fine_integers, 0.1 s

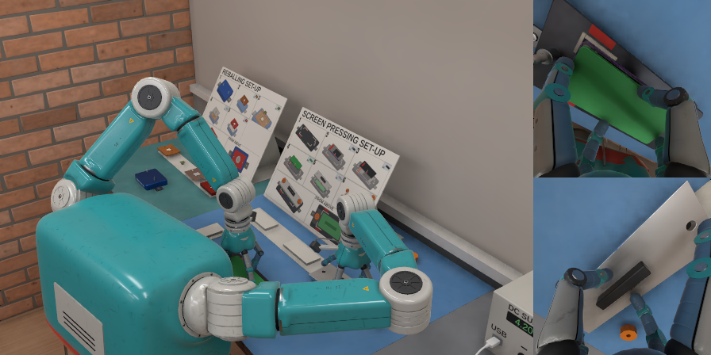R 439 -267 34, -1 0 -100, 99 -14 -1, 34, tips 0 -24 122, 96 0 108, 0 24 122, -92 0 112. L 291 -40 44, -1 -1 -100, 94 -35 0, 54, tips 0 33 123, 76 0 122, 0 -34 123, -76 0 121. Base. Camera -498 -955 938, 62 63 -47, 71 -71 -3
43869,-26708,3357,-23682,-20558,51,3416,0,-2398,12239,9608,0,10838,0,2358,12213,-9235,0,11192,29069,-3970,4414,25780,17924,-114,5381,0,3286,12287,7597,0,12157,0,-3436,12343,-7606,0,12135,0,0,0

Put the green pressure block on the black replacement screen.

43860,-26719,3392,-23682,-20556,48,1132,0,-1198,11739,9308,0,11138,0,658,11513,-9335,0,11092,29005,-3982,4386,25776,17932,-114,3892,0,997,11301,7588,0,12164,0,-25,10741,-7584,0,12144,7,-1,-1
